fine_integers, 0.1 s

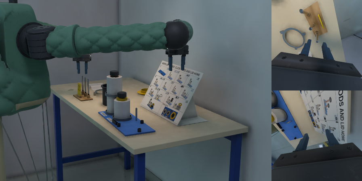R 801 -297 282, 0 0 -100, 95 -32 0, 58. L 685 442 159, 0 0 -100, -64 76 0, 38. Base. Camera -720 -1828 697, 61 75 -24, 78 -63 0
80108,-29734,28209,25506,18302,-15,5822,68509,44178,15928,10765,-29488,46,3771,0,0,0

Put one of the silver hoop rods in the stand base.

80108,-29773,28268,25519,18310,-2,5822,68640,44405,15953,10985,-29469,-23,3771,2,5,5
